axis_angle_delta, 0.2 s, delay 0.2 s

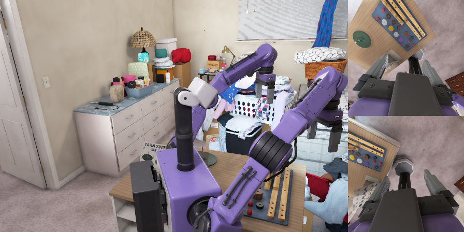R 498 -131 1338, 0 0 -100, 0 -100 0, 94. L 513 288 1373, 0 0 -100, 0 -100 0, 94. Base. Camera -139 -860 1770, 17 92 -34, 98 -20 -6

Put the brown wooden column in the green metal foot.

right position: -0.1 -0.1 0.1; rotation: 0.46 -0.88 -0.06 0.1
left position: -0.2 -0.1 -1.7; rotation: 0.05 0.22 -0.97 3.1
base: 0.0 0.0 0.0
